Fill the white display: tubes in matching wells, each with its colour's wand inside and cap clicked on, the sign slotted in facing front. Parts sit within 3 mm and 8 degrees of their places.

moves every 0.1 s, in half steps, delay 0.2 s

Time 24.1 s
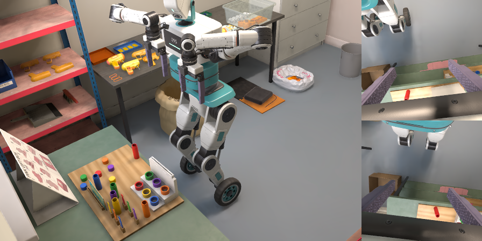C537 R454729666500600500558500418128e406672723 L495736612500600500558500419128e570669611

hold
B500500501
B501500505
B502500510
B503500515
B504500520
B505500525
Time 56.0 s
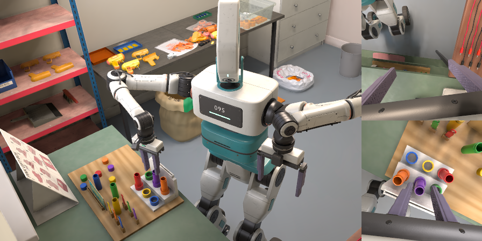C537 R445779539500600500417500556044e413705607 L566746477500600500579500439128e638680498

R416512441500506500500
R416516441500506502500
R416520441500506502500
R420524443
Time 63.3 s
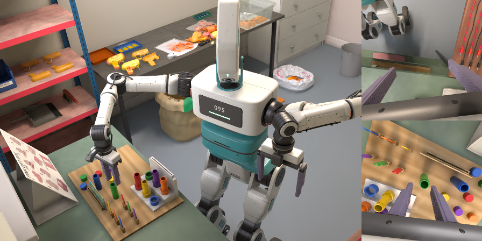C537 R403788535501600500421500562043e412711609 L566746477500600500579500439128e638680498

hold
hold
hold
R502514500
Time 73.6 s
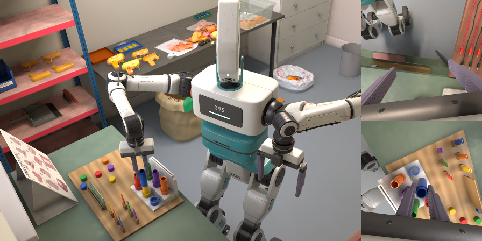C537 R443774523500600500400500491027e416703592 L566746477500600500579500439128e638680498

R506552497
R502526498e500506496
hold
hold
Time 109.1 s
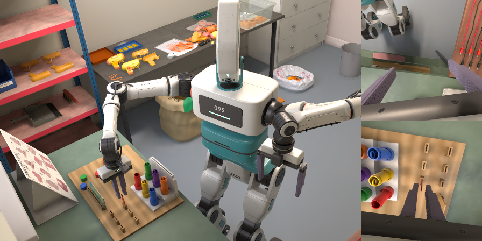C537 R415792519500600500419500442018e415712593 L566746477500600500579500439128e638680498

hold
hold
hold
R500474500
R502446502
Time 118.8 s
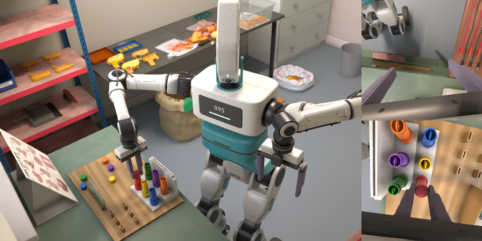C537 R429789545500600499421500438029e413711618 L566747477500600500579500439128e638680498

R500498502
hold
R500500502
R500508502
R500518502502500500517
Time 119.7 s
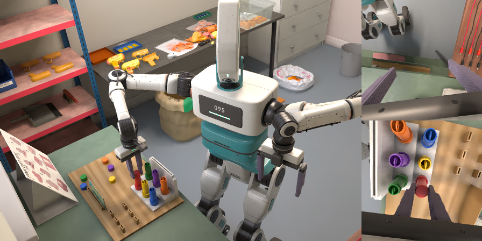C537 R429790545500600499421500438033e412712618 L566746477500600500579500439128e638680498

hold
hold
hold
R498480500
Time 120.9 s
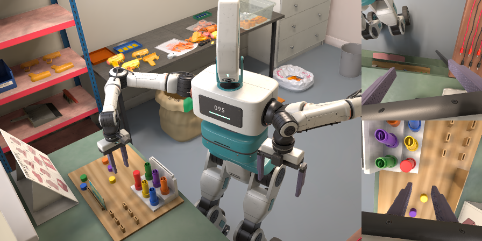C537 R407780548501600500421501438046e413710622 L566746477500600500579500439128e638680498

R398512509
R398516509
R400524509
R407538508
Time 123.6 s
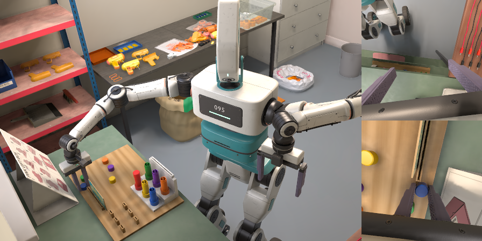C537 R363811552500600500421500438030e412724605 L566746477500600500579500439128e638680498

R508420497500502500500
R519406494500506500500
R534402488500510500500
R548408483500512498500
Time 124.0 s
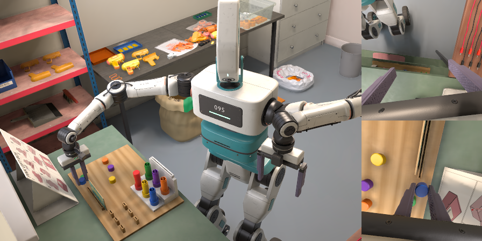C537 R365796551499600500420499440030e412717609 L566746477500600500579500439128e638680498

R565420479500514498500
R577436474500514498500
R588454467500514498500e504472504
R596468464500514498500
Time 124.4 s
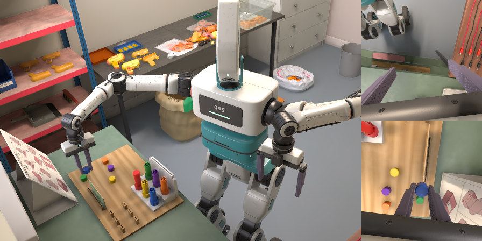C537 R378778546499600499415499448030e412710614 L566746477500600500579500439128e638680498

R600482465500514498500
R600492465500516498500
R601500463500516498500
R601506463500514498500
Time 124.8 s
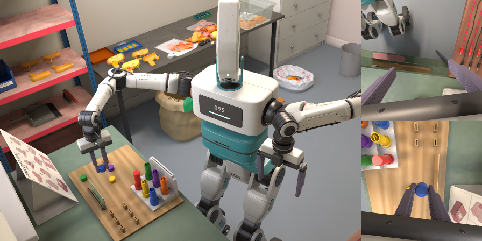C537 R400773539499600500409499458030e413706613 L566746477500600500579500439128e638680498

R600510465500514498500e504488466
R601512463500516500500
R601514463500516500500
R600516465498514498500
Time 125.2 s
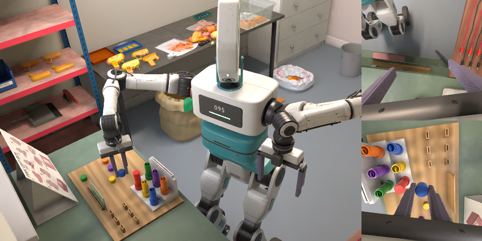C537 R422775531499600500405499468030e414704605 L566746477500600500579500439128e638680498

R594522466498512498500
R584528469500508498500
R561532478500504498500
R536530488
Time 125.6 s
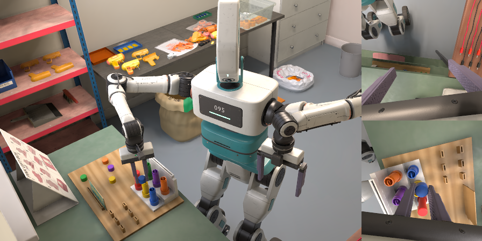C537 R442780523499600500403500476030e416704593 L566746477500600500579500439128e638680498

R515518496
Re502494496
hold
hold
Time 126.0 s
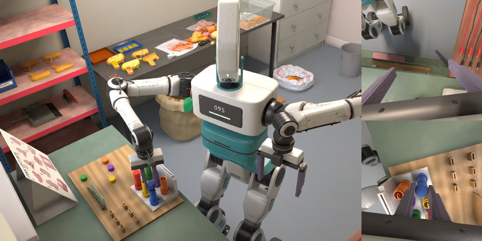C537 R447784522500600500403500477030e417705589 L566746477500600500579500439128e638680498

R498510500
R498518500
R500522500
R500522500
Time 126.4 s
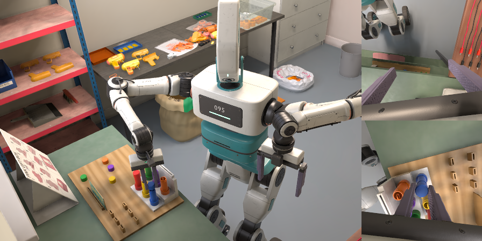C537 R447786522500600500403500477030e417705589 L566746477500600500579500439128e638680498

R498526500500502502500
R500528500
R500532500500500500500
R500544502
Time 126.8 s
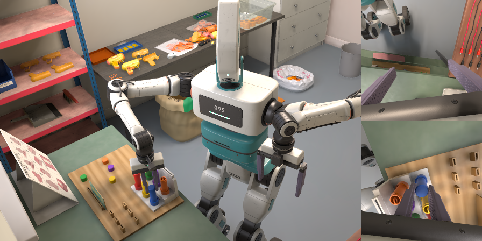C537 R447789521499600500402499478030e417707588 L566746477500600500579500439128e638680498

R500544504
R497540506
R497524506
R497506506
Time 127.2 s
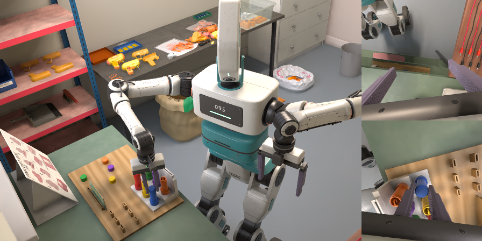C537 R447790521499600498403499477030e416708588 L566746477500600500579500439128e638680498

R497492506
R500480504
R500480504
hold
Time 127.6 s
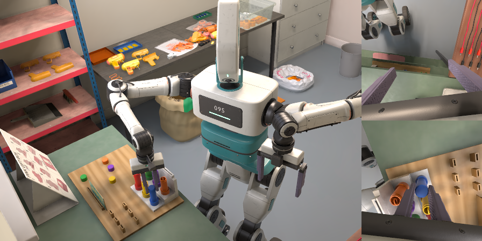C537 R447788521500600499403500478030e416707589 L566746477500600500579500439128e638680498

hold
R498510502
R498520502502500500517
R500518504
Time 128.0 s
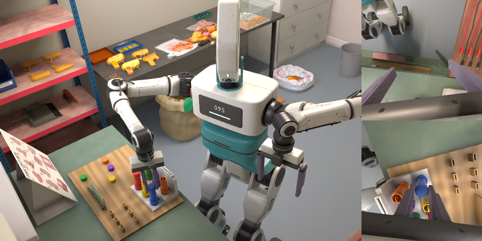C537 R447788521500600499403500478030e416707589 L566746477500600500579500439128e638680498

hold
hold
R498502502
hold
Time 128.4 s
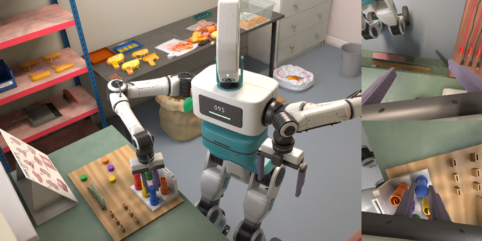C537 R447790522500600499403500477047e416708589 L566746477500600500579500439128e638680498

R500500500
hold
hold
hold
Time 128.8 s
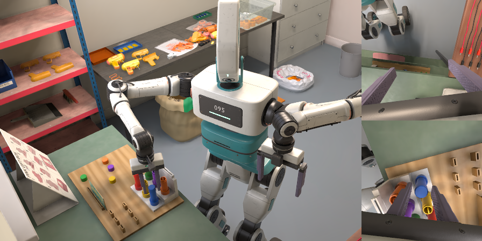C537 R447790522500600500403500477047e416708589 L566746477500600500579500439128e638680498

R500478500
R494456503
R474448513500502500500
R451452525500506500500
R428468536502510500500e490488557
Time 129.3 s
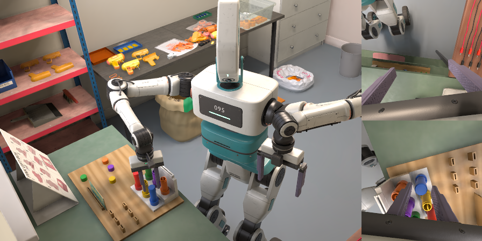C537 R446784522500600499403500478047e416705592 L566746477500600500579500439128e638680498

R413486545502512500500e489498565
R406502548500514500500e491506567
R404508550500514500500e493512564
R406514550500514500500
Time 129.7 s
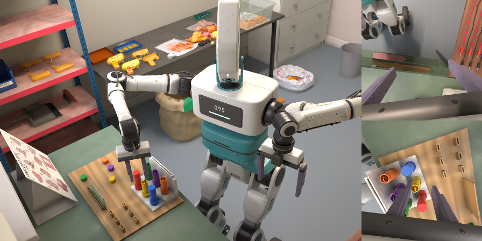C537 R429778530500600500401500485047e414704606 L566746477500600500579500439128e638680498

R406518548502514502500
R406522548502516502500
R406522548500516500500
R406524548500514500500
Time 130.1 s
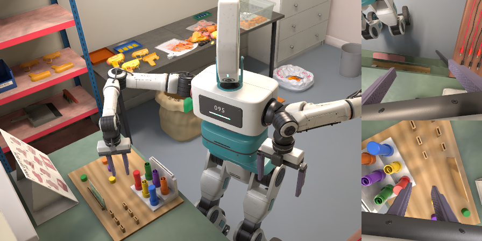C537 R409781541500600500400500496047e413709617 L566746477500600500579500439128e638680498

R408524546500514502500
R408526546500514502500
R408528546500516502500e499506506
R408532546500516502500
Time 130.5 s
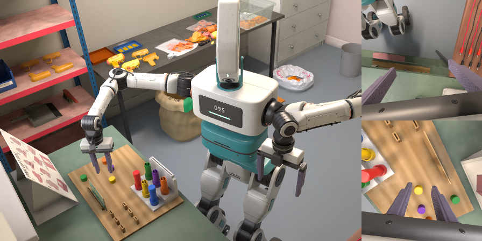C537 R388787552500600499400500507047e413712623 L566746477500600500579500439128e638680498

R413536545500514502500
R419546542502510502500
R430550533502508502500
R453546521
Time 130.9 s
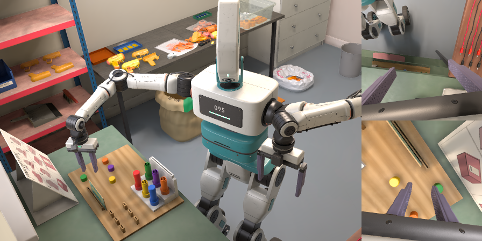C537 R369794562500600499402500518047e412715621 L566746477500600500579500439128e638680498

R477538512
R492522503
hold
hold
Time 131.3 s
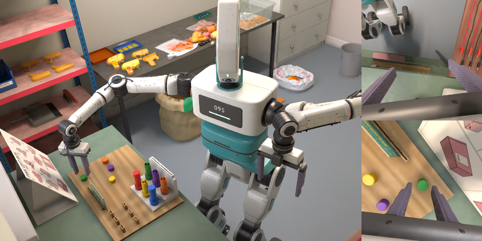C537 R360803567500600500402500521047e412719618 L566746477500600500579500439128e638680498

hold
R500514500
R500530500498500498500
R500534500
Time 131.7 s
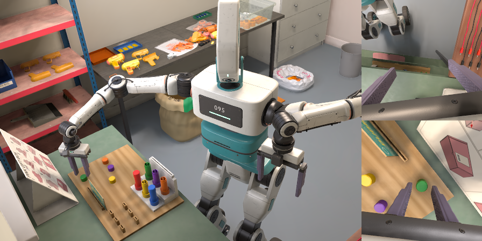C537 R360804566499600500402499521047e412719618 L566746477500600500579500439128e638680498

R500528498500500500475
R500516498
R500508500
hold
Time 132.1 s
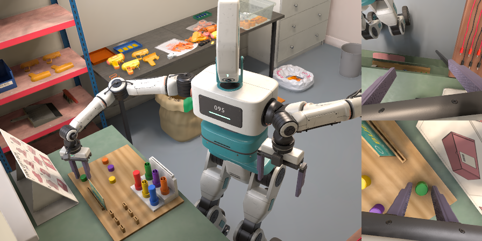C537 R360810566500600500402500521045e412722616 L566746477500600500579500439128e638680498

hold
hold
hold
R500502500500500500490
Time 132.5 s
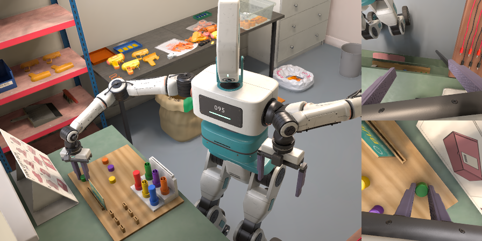C537 R360811566500600500402500521029e412722616 L566746477500600500579500439128e638680498

R504490500
R510470499500502500500
R531448495500506500500
R561436491500510500500
R582436489500514500500
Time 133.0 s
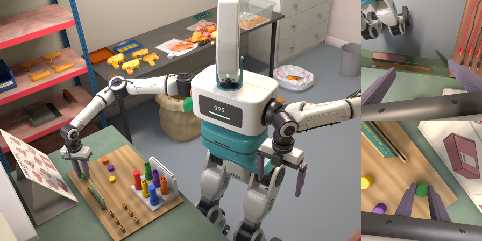C537 R363805566500600500403500523029e412719620 L566746477500600500579500439128e638680498

R592444488500516498500e509474543
R596452486500516498500
R600456485500518498500
R600460485500518498500
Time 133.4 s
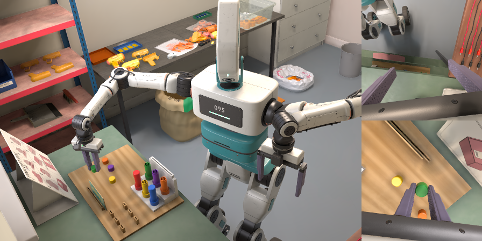C537 R382792563499600499406499533029e414714631 L566746477500600500579500439128e638680498

R602462485500518496500
R602464485500518496500
R604464485500518498500
R604466485500516498500
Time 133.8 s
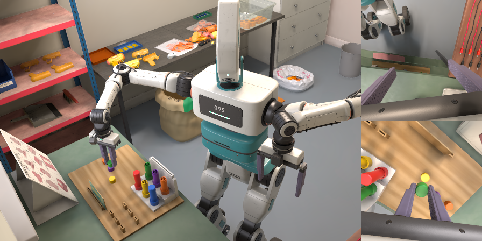C537 R404784560499600499411499546029e415712635 L566746477500600500579500439128e638680498

R604470483500516498500e496480477
R602476483502516496500e495472471
R600482485500514498500
R584494487500510498500
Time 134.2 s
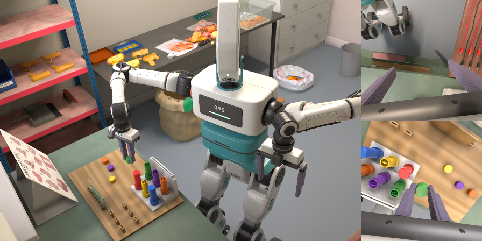C537 R427777556499600500418499557029e415708631 L566746477500600500579500439128e638680498

R557510492
R531516495
R512510497
hold
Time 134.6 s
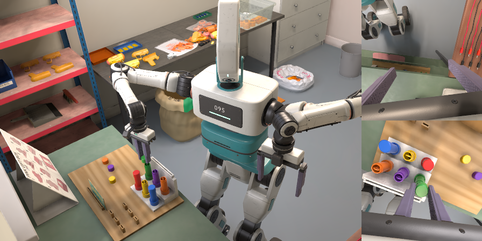C537 R440778554499600500420500560029e414706625 L566746477500600500579500439128e638680498

hold
hold
R500510502
R500520502
R500524502
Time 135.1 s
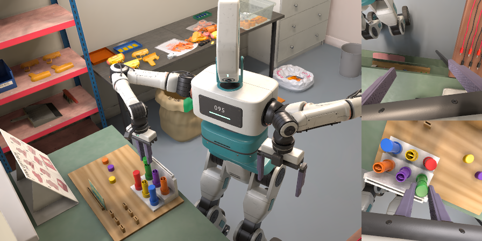C537 R440779554500600500420500560029e414707625 L566746477500600500579500439128e638680498

R498522500
R500524500
R500528500
R500536502
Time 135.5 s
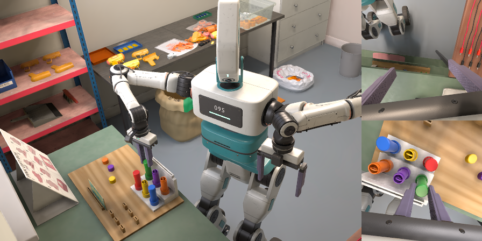C537 R440783554500600500420500560029e414708625 L566746477500600500579500439128e638680498

R500546502
R500546502
R500544504
R500528504
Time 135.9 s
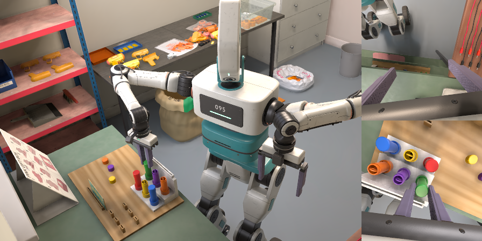C537 R440784554499600499420499560029e413709624 L567746477500600500579500439128e638680498

R500512504
R500496504
R500486504
R500484502
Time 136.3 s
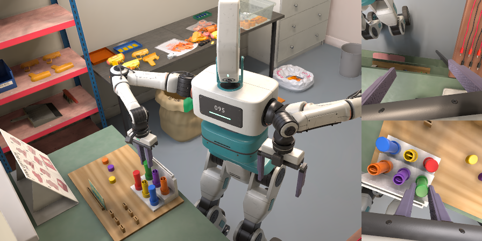C537 R440783554500600499420500560029e414709625 L566747477500600500579500439128e638680498

hold
hold
hold
R502508502
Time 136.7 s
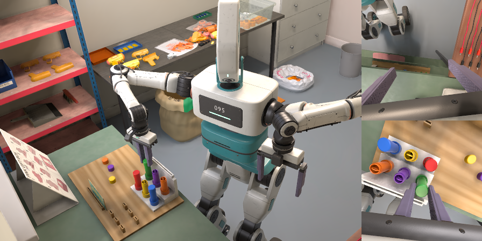C537 R440782554500600499420501560029e414709625 L566746477500600500579500439128e638680498

R502516502502500500517
R500514502
R500508502
hold
hold
